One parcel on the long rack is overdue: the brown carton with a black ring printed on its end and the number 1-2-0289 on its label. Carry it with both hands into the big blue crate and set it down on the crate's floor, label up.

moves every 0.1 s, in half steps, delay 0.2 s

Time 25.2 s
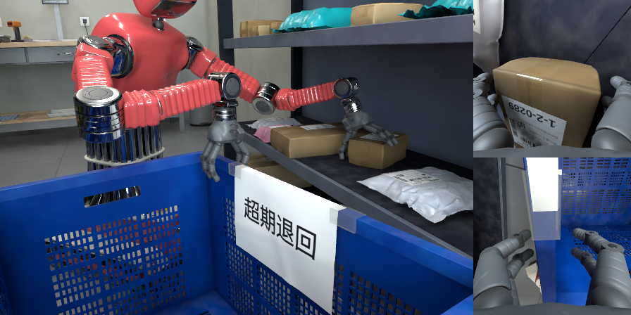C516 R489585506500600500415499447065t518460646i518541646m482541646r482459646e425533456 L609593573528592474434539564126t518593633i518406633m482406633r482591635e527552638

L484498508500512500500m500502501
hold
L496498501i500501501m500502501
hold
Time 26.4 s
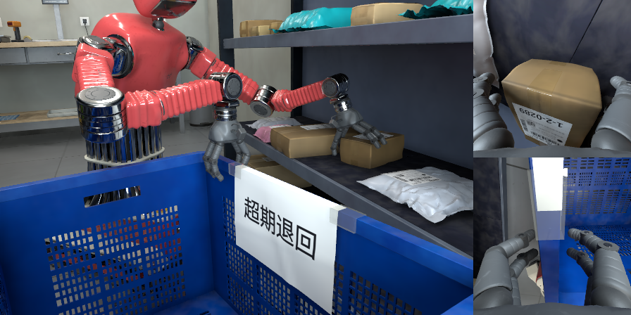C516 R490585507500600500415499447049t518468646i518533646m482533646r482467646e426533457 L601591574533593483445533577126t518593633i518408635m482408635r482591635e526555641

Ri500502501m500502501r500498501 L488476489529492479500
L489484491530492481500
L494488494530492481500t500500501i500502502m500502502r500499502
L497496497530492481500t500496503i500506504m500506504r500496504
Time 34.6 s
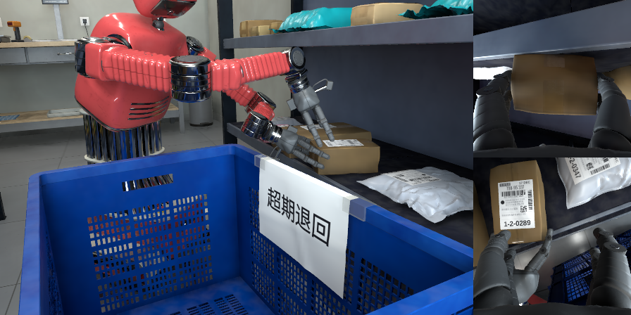C516 R560567540542591506498507400126t518426647i518574647m482574647r482426647e470518487 L564591561589546500500500600124t518573646i518433648m482425645r482582642e521561643

R511500507495492498500
hold
hold
hold
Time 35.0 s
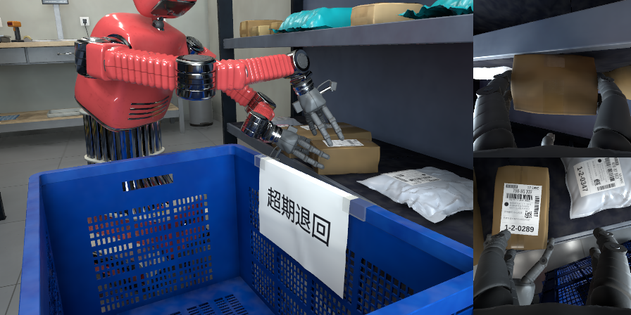C516 R566568542544589505511500401126t518426647i518574647m482574647r482426647e473518491 L564591561589546500500500600124t518573646i518433648m482425645r482582642e521561643

Rt500498499i500502499m500501499r500498499
Rt500491495i500509495m500509495r500491495
Rt500482488i500519489m500519489r500481489
Rt500477483i500525484m500525484r500475484
Rt500482485i500521486m500521486r500479486
Rm500512490r500487490
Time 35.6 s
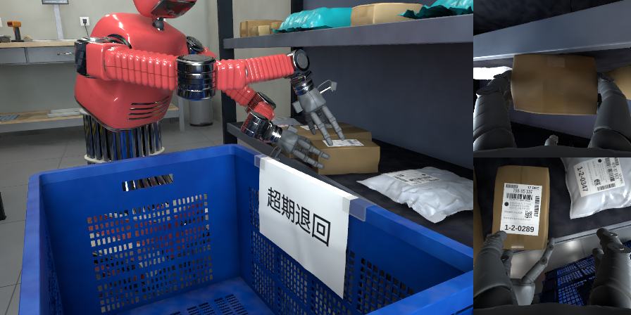C516 R566568542544589504511500401126t518417642i518581643m482582643r482419643e473518491 L564591561589546500500500600124t518573646i518433648m482425645r482582642e521561643

Rt500496496
hold
hold
R506504517500502500500t500504504i500496502m500497502r500504503
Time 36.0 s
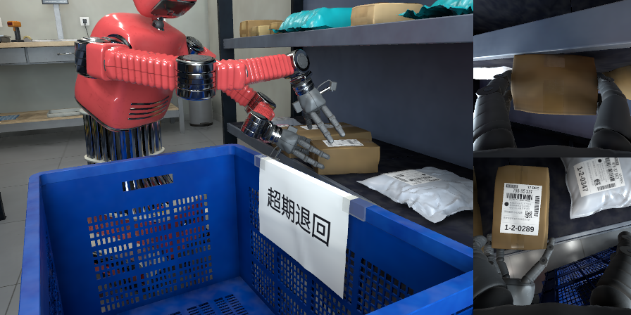C516 R566568542544589504511500401126t518400628i518601630m482601630r482399630e473518491 L564591561589546500500500600124t518573646i518433648m482425645r482582642e521561643

R515512537t500508507i500492504m500494504r500508505
R528520556500502500500t500511509i500489506m500490506r500511507
R539528565500504500500t500507505i500489507m500489507r500512507
R547536564500504500500t500506504i500495503m500496502r500505502
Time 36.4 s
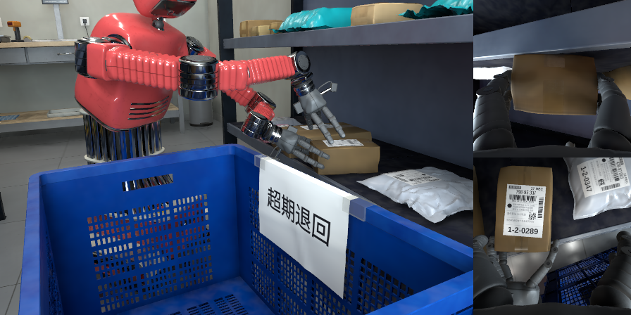C516 R567570546544590504510500400126t518403630i518598631m482598631r482401631e475519495 L564591561589546500500500600124t518573646i518433648m482425645r482582642e521561643

R550540555t500504503i500495503m500497502r500503502
R547542543500502500500t500499500i500499501m500498501r500502501
R539540527t500502501i500493504m500491505r500508505
R528534514t500501501i500499501m500497502r500501501
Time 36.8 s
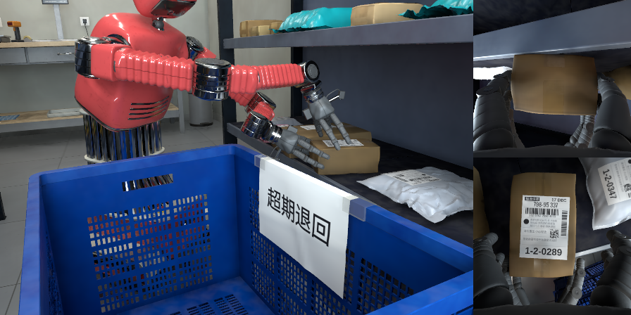C516 R577578559544590503508500400126t518412637i518589637m482590636r482411636e482521514 L564591561589546500500500600124t518573646i518433648m482425645r482582642e521561643

R518524504t500506504i500496503m500496503r500503503
R509512501t500508505i500498502m500498502r500502502
Rt500504503i500496503r500504503
Rt500503502i500496503m500501499r500506503
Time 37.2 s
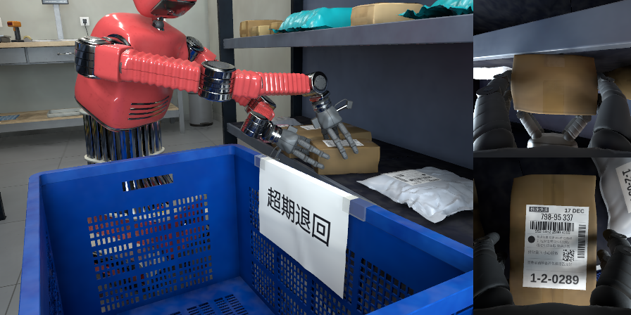C516 R584586563543590503507500400126t518413639i518585639m482585640r482414639e484524527 L564591561589546500500500600124t518573646i518433648m482425645r482582642e521561643

Rt500502502i500495503r500505503
R500498500t500503502i500495503r500499500
Rt500503502i500495503r500498499 Li500510503r500494502
Rt500504502i500495503m500502499r500499499
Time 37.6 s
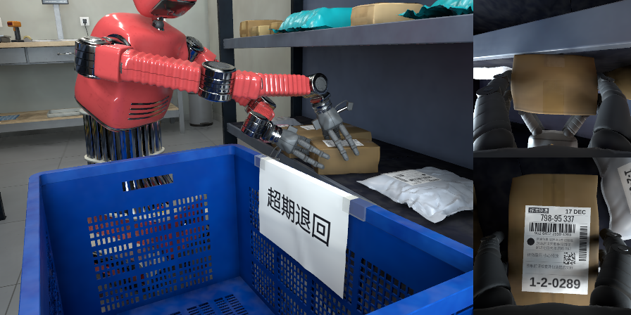C516 R584587563544590503507500400126t518419642i518581643m482585640r482418642e484524528 L564591561589546500500500600124t518573646i518433648m482425645r482581642e521561643

Ri500499500
Ri500500499 Li500511503r500497502
Rt500502501i500501499
Rr500499500
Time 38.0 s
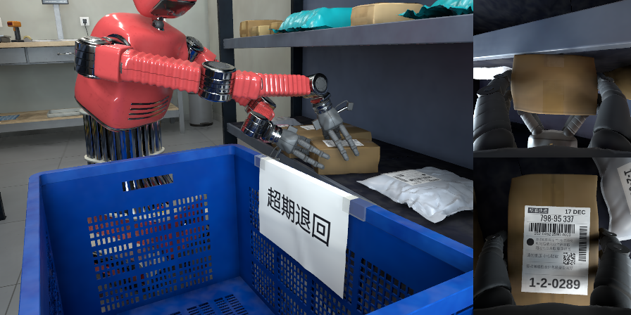C516 R584587563544590503507500400126t518423645i518577645m482586639r482417641e484524528 L564591561589546500500500600124t518572646i518432648m482425645r482579642e521561643

Ri500502499
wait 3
Ri500501500
hold
hold
Rt500499499i500495502m500495502r500508503
Rt500505501i500487505m500488506r500515506
Rt500511503i500479507m500480508r500522508
Rt500511503i500479506m500481507r500521507
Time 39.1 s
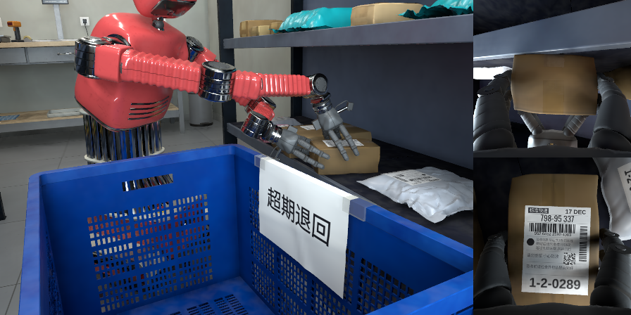C516 R584587563544590503507500400126t518425646i518578644m482585640r482418642e484524528 L564591561589546500500500600124t518572646i518432648m482425645r482581642e521561643

hold
hold
Rt500506502m500490504
hold
hold
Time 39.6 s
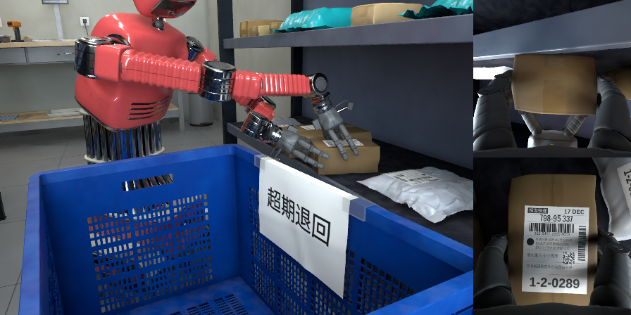C516 R584587563544590503507500400123t518431647i518571646m482575643r482425644e484524528 L564590561589546500500500600123t518572647i518433648m482425646r482581642e521561643

R498490501i500485504 L500490500
R500482500 L500480500
R500470500 L500468500
R498464501499500498500 L501464502
R498474501 L500476500
L500490500
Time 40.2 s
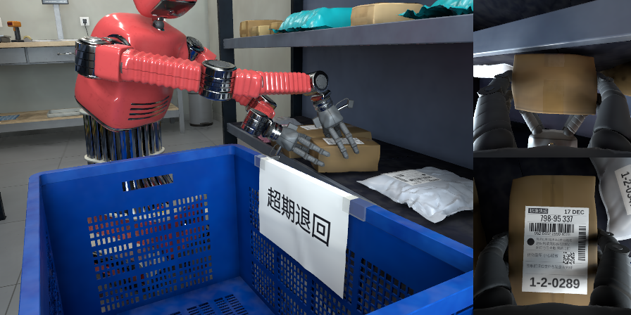C516 R584584563543590503507500400123t518432648i518571646m482576643r482425644e484523527 L564588561589546500500500600123t519572647i518433648m482425646r482580642e522560642

hold
hold
R490486491499504498500 L492486494502506499500
R482476479499510498500 L483478487501510497500
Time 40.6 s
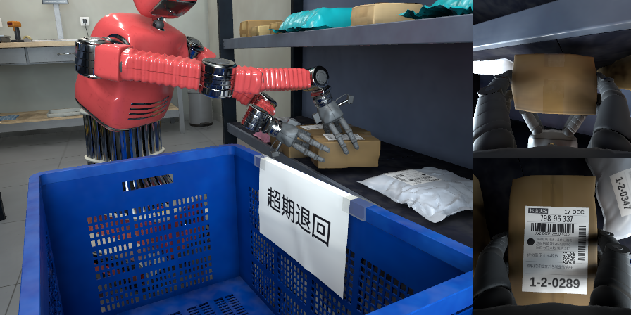C516 R584581563544590503507500400123t518432648i518571646m482576643r482425644e484521526 L564585561589546500500500600123t519572647i518433648m482425646r482580642e523559642

R473464465499516496500 L473466477501516497500
R464458455499520496500 L466460469501520497500
R453450442501524496500 L457452462499526498500e514484491
R445444432501528496500 L448448454499530496500e515482488
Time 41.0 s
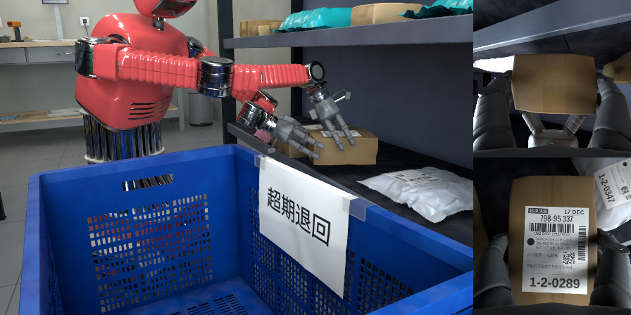C516 R580576557545589499498500400123t518432648i518571646m482576643r482425644e483520518 L560580557589545492509500600123t519572647i518433648m482425646r482580642e523559642

R440446430499530498500 L445448451501532496500e512484485
R435446429499532498500 L443450452499532498500e509484484
R434454430499532498500 L441456452500532500500
R431456429497532499500 L441458451499534498500
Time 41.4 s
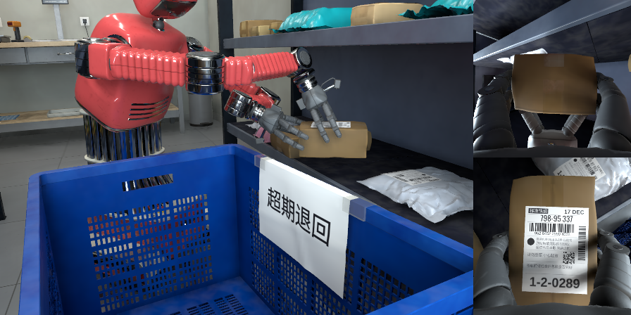C516 R569566543546588489476500403123t518432648i518571646m482576643r482425644e478516500 L549570547586543473530500595123t519572647i518433648m482425646r482580642e526555640

R432460430498530501500 L441462452499532498500
R429464429500532500500 L439464451500532500500
R427468430501532502500 L439468451501534502500e507484477
R425470431501532502500 L439472451501534502500e507482477
